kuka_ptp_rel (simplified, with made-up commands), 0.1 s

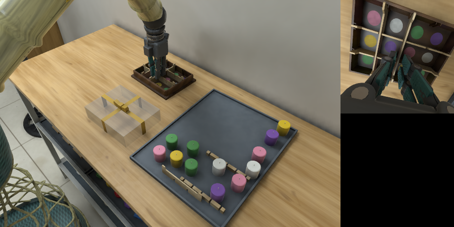R joints 130 7 32 94 -38 -49 37, 773 -9 49, 0 0 -100, 14 -99 0, 16. Torso joints 539. Base. Camera 307 -778 675, 40 60 -69, 81 -58 -3

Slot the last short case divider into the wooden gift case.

PTP_REL {A1 1.44, A2 0.93, A3 0.30, A4 0.53, A5 0.30, A6 -1.22, A7 -1.44}
GRIP(36.0)
